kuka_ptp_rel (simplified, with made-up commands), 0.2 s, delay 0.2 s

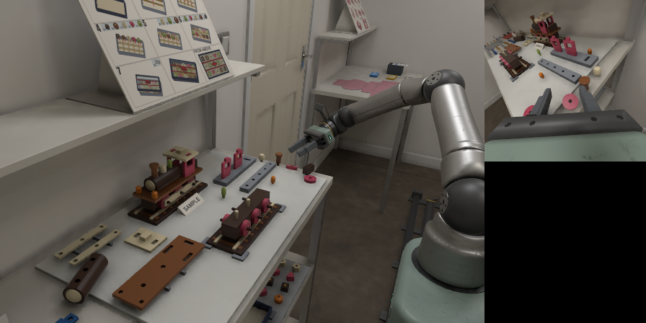R joints 77 60 41 80 29 66 -104, 534 -331 70, 54 71 -45, 71 -67 -20, 54. Torso joints 455. Base. Camera 165 837 591, 40 -81 -43, -89 -46 4

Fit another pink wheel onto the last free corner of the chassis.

PTP_REL {A1 -0.39, A2 1.32, A3 -0.30, A4 -0.18, A5 -0.20, A6 -0.83, A7 -0.80}
